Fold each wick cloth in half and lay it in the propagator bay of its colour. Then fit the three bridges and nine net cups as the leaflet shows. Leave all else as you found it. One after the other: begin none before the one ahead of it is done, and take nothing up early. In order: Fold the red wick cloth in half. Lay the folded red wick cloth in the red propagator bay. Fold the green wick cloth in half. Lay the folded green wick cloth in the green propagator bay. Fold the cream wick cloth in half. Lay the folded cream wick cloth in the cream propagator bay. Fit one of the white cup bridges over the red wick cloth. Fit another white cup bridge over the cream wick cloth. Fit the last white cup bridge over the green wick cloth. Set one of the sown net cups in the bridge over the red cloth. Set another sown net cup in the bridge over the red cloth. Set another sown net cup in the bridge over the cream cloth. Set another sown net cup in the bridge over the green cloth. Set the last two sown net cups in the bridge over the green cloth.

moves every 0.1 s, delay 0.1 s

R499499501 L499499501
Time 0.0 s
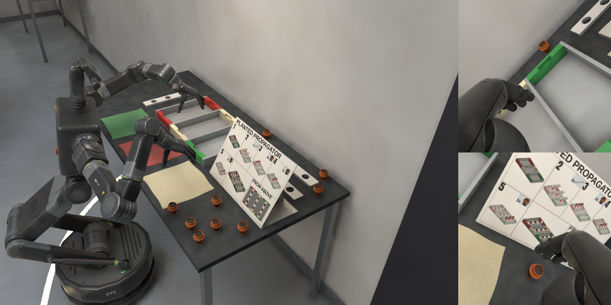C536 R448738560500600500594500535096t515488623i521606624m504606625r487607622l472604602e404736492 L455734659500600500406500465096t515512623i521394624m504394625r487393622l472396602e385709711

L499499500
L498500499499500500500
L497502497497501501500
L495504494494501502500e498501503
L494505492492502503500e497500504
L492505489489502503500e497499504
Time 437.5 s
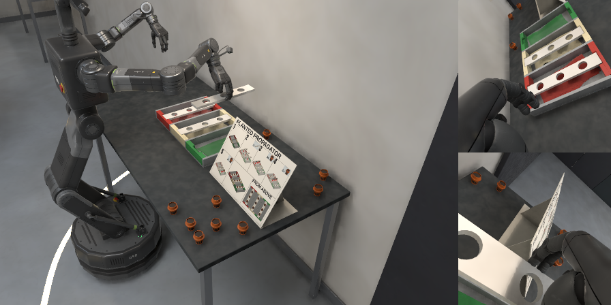C536 R495709650500600500554500416048t515514624i524578625m506578625r490543556l478542551e444668600 L400708794499600499430500571072t515497624i524410626m506410625r490460566l479461560e325694784

B505513500
B503509500
hold
hold
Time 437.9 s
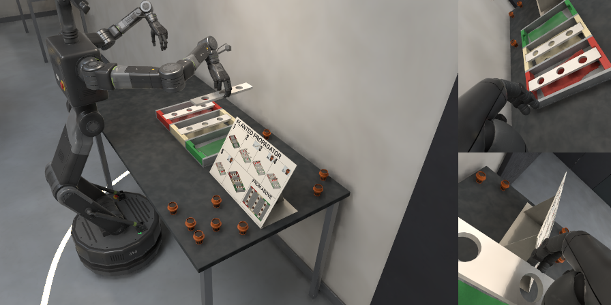C536 R493709655500600500554500416048t514514624i525578626m506578625r490543556l478542551e443668606 L399708800499600499430500571072t515497624i524410626m506410625r490460566l479461560e323694790

hold
hold
hold
hold
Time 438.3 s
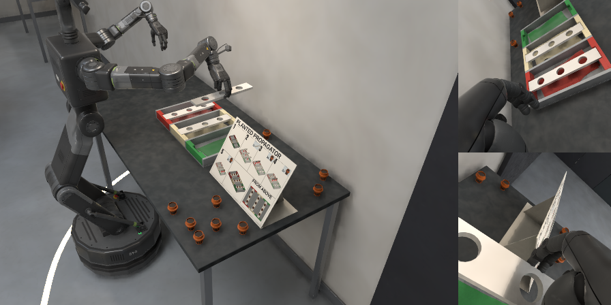C536 R494709654500600500554500416048t514514624i525578626m506578625r490543556l478542551e442668606 L399708799499600500430500571072t515497624i524410626m506410625r490460566l479461560e323694790

hold
hold
hold
R499499499
R499503500
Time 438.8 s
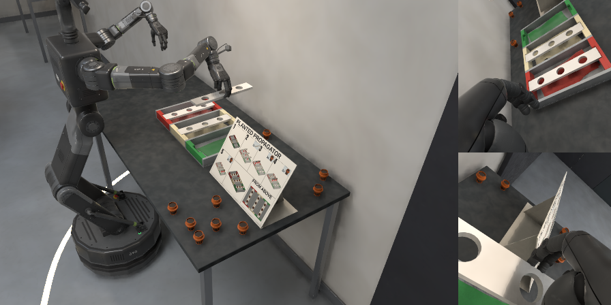C536 R494709655500600500554500416048t514514624i525578626m506578625r490543556l478542551e443668606 L399708799499600500430500571072t515497624i524410626m506410625r490460566l479461560e323694790

R499507501t502522496e500500501
R499513502e500496502
R499516503500501500500e500496503
R498520503e501497506
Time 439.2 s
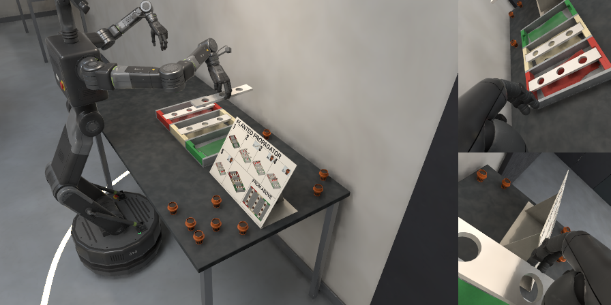C536 R494712655500600500554500416048t514514624i525578626m506578625r490543556l478542551e443668607 L399708799499600500430500571072t515497624i524410626m506410625r490460566l479461560e323694790

R498521504
R499522503
R499522503500501501500
R499523503
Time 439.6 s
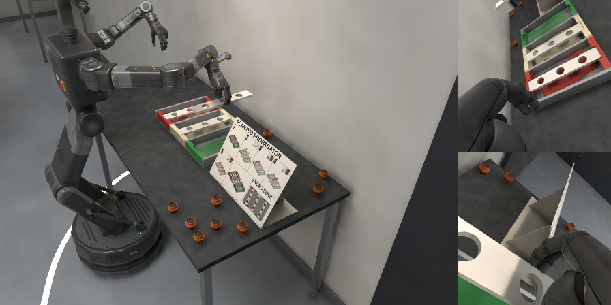C536 R493721657500600500553500415048t514514624i525578626m506578625r490543556l478542551e443669608 L399708799499600500430500571072t515497624i524410626m506410625r490460566l479461560e323694790

R499523503
R499523502
R499524501
R498525500t503523496
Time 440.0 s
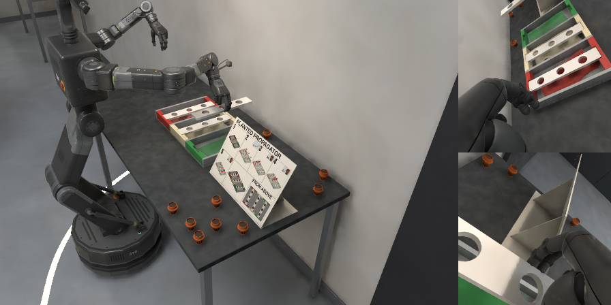C536 R494731658499600500552500415048t514514624i525578626m506578625r490543556l478542551e443673610 L399708799499600500430500571072t515497624i524410626m506410625r490460566l479461560e323694790

R499525500
R499525500e500509505
R499525500e500510506
R499524499e500511506
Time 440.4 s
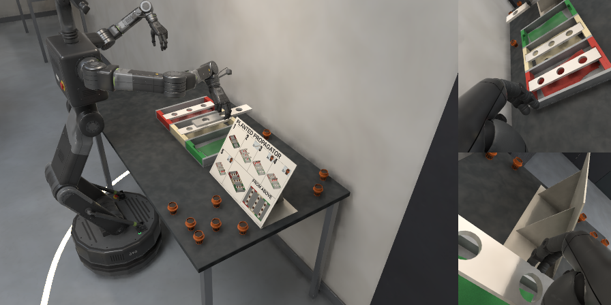C536 R493742658499600500552500415048t516514624i525578626m506578625r490543556l478542551e443678612 L399708799499600500430500571072t515497624i524410626m506410625r490460566l479461560e323694790

R499525499e500512507
R499526499e499513505
R499525499e500512508
R499524500
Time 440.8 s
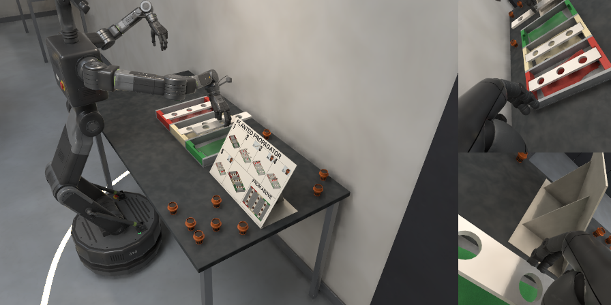C536 R493752658499600500552500415048t516514624i525578626m506578625r490543556l478542551e443683614 L399708799499600500430500571072t515497624i524410626m506410625r490460566l479461560e323694790

R499522499
R499519499
R499517500
R499514500
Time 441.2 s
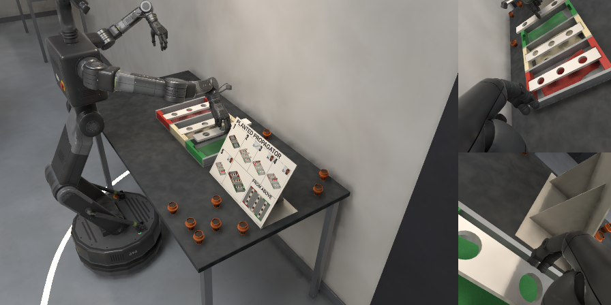C536 R493762658499600500552500415048t516514624i525578626m506578625r490543556l478542551e442687615 L399708799499600500430500571072t515497624i524410626m506410625r490460566l479461560e323694790

R499513499
R499511499
R499510499
R499510500
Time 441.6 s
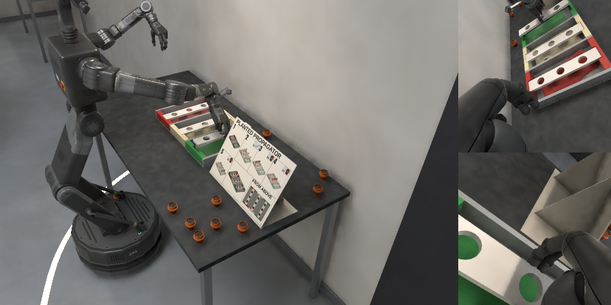C536 R493768658499600500552500415048t516514624i525578626m506578625r490543556l478542551e442690617 L399708799499600500430500571072t515497624i524410626m506410625r490460566l479461560e323694790

R499509500
R499507500
R499504499
R499502499
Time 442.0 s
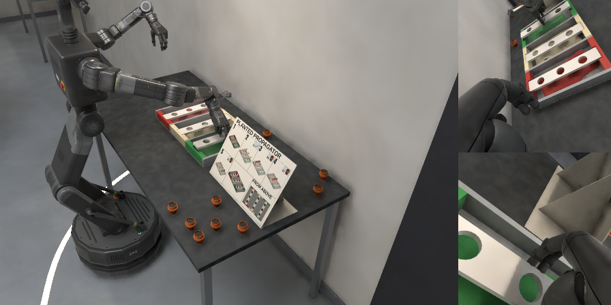C536 R493772658499600500552500415048t516514624i525578626m506578625r490543556l478542551e441693618 L399708799499600500430500571072t515497624i524410626m506410625r490460566l479461560e323694790

Rt501522496
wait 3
R499499499
R499500499
R499501499500499500500
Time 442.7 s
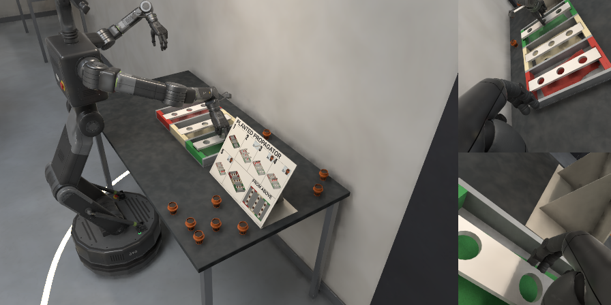C536 R493773658499600500552500415048t516514624i525578626m506578625r490543556l478542551e441693619 L399708799499600500430500571072t515497624i524410626m506410625r490460566l479461560e323694790

R499501499
R499502499
R499502499500499500500
R499502500
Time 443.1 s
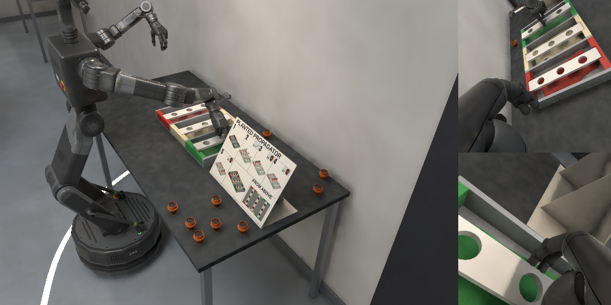C536 R493774658499600500553500415048t516514624i525578626m506578625r490543556l478542551e441694619 L399708799499600500430500571072t515497624i524410626m506410625r490460566l479461560e323694790

R499502500
R499502499
R500502499
R500502499
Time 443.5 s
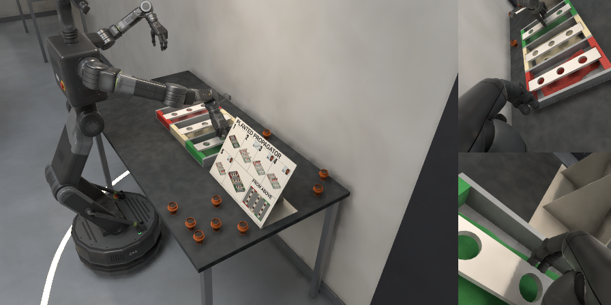C536 R493776658499600500554500416048t516514624i525578626m506578625r490543556l478542551e441695619 L399708799499600500430500571072t515497624i524410626m506410625r490460566l479461560e323694790

R499502500
R499502500
R499502500
R499501499
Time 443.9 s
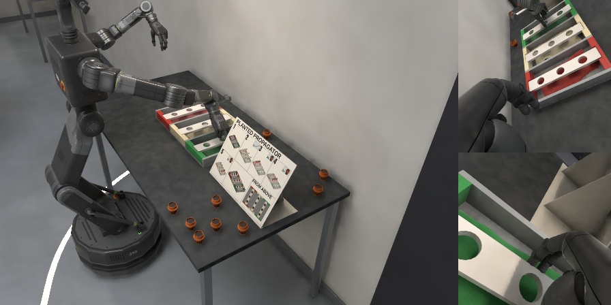C536 R493777658499600500554500416048t516514624i525578626m506578625r490543556l478542551e441695620 L399708799499600500430500571072t515497624i524410626m506410625r490460566l479461560e323694790

R499501499
hold
R499500499
hold
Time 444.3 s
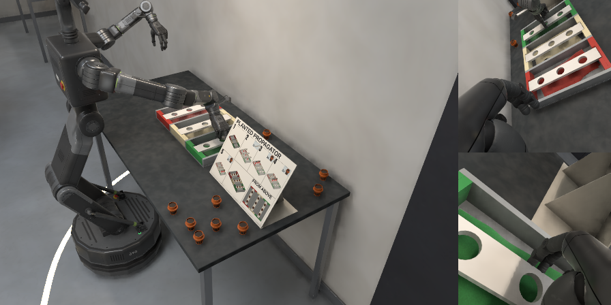C536 R493778658499600500554500416048t516514624i525578626m506578625r490543556l478542551e440696620 L399708799499600500430500571072t515497624i524410626m506410625r490460566l479461560e323694790

Rt500523496
hold
hold
R499501499
hold
R499502499
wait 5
R499501499t500511499i499494500m500494499
R499500499t501500500i500499500m500499500
Rt500499500i500501500m500501500
Rt500499500i500502500m500502500
R499499499t500499500i500502500m500502500
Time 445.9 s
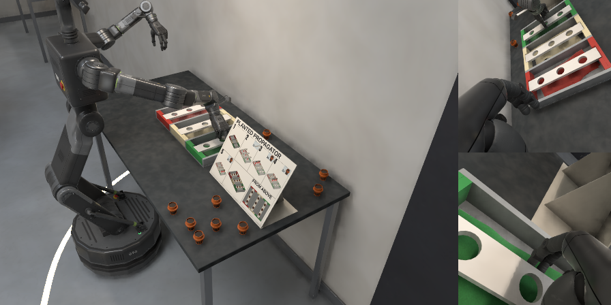C536 R493778658499600500553500415051t515512624i525579626m506579625r490543556l478542551e440696620 L399708799499600500430500571072t515497624i524410626m506410625r490460566l479461560e323694790

Rt500498500i500503500m500503500
Rt500492500i500508500m500508500r500498504l500499503
hold
Rt500495500i499506499r500498507l501498506
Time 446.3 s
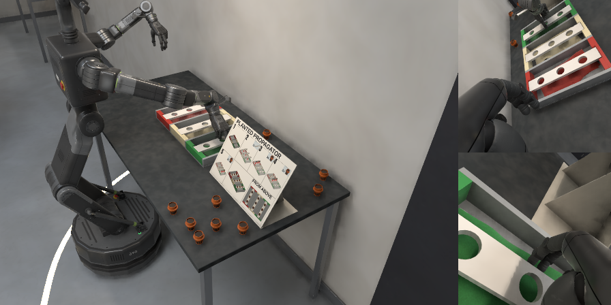C536 R493778658499600500554500416058t515510624i525583626m506583625r490543556l478542551e440696620 L399708799499600500430500571072t515497624i524410626m506410625r490460566l479461560e323694790

Rr500500504l500499504
Rr500500504l500500503
Rr500500502l500500502
R499498500r500500502
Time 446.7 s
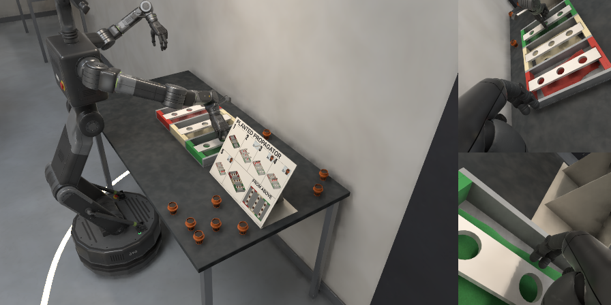C536 R493778658499600500554500416068t515505624i524589625m506588625r490541563l478540557e440696620 L399708799499600500430500571072t515497624i524410626m506410625r490460566l479461560e323694790

R499497500r500500502
R500496500l501500501
R500496500r500499501
R499495500r500499501
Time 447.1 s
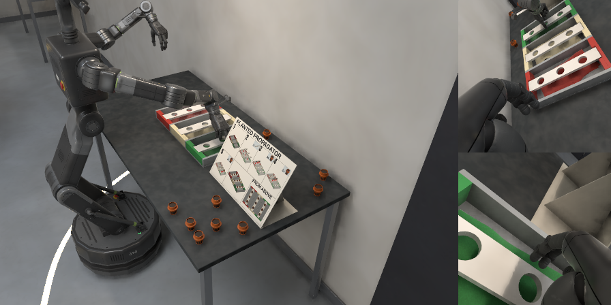C536 R493777658499600500554500416069t515505624i524589625m506588625r490541565l479540558e441696620 L399708799499600500430500571072t515497624i524410626m506410625r490460566l479461560e323694790

R499494500l500499501
R499491499
R498489499
R498487499
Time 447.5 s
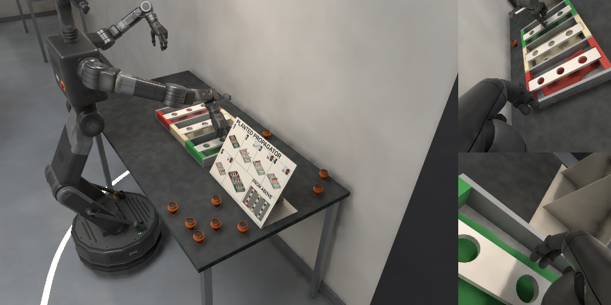C536 R493775659499600500554500416069t515505624i524589625m506588625r490540566l479539559e441695619 L399708799499600500430500571072t515497624i524410626m506410625r490460566l479461560e323694790

R498486500
R498486500
R498485500
R498486500
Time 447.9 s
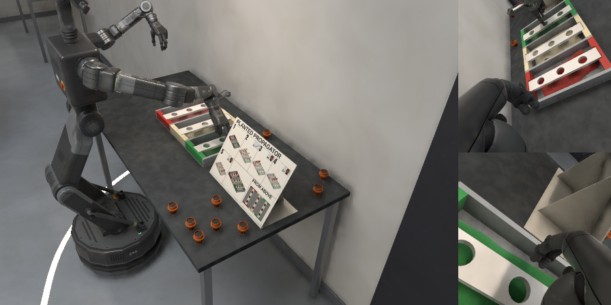C536 R493770659499600500554500416069t515505624i524589625m506588625r490540566l478539559e441692617 L399708799499600500430500571072t515497624i524410626m506410625r490460566l479461560e323694790

R498486499
R498487499
R498488499
R498491500
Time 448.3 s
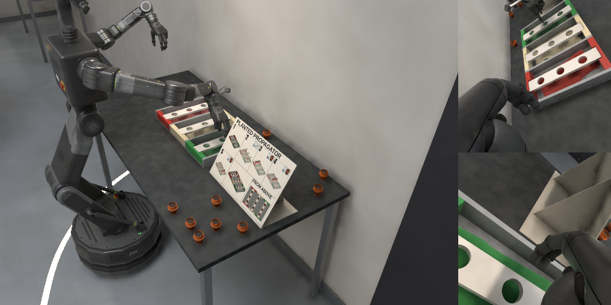C536 R492765659499600500554500416069t515505624i524589625m506588625r490540566l478539559e442690615 L399708799499600500430500571072t515497624i524410626m506410625r490460566l479461560e323694790

R498494500
R499496500
hold
hold
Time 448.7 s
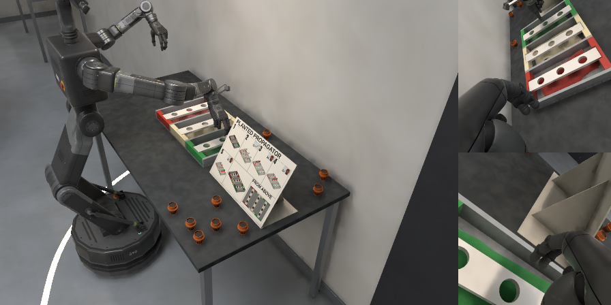C536 R492763659499600500554500416069t515505624i524589625m506588625r490540566l478539559e442689615 L399708799499600500430500571072t515497624i524410626m506410625r490460566l479461560e323694790

hold
B503497503
B510487512
B520475524
B528466534
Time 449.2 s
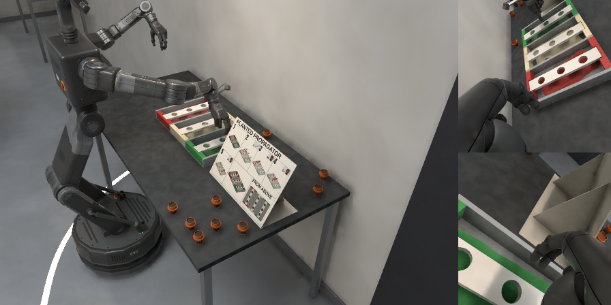C536 R494762661500600500555500416069t515505624i524589625m506588625r490540566l478539559e445689616 L398708800500600499429500570072t515497624i524410626m506410625r490460566l479461560e324694789

B532461538
B532461538
R499499500 B527467532
R494496502500500499500 B518478523
